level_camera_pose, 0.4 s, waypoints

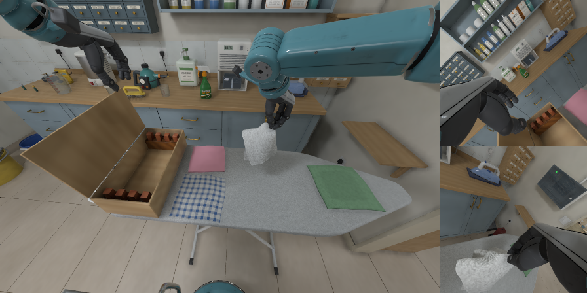R 161 262 381, -5 100 3, 89 3 46, 0, tips 12 45 122, 17 57 126, 4 50 123. L -256 131 389, 3 98 20, -9 20 -98, 36, tips 15 -21 124, 21 -72 126, 4 -72 125. Base. Head 6 43. Camera 1398, 0 68 73, 100 0 0
R540566345495600503589503546000t500500500i500500500m500500500 L436533347503598520491520402036t500500500i500500500m500500500 B500500500 E500500

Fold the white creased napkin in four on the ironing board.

R537561350491600504582505557000t506520491i503481492m501496499 Lt501499500
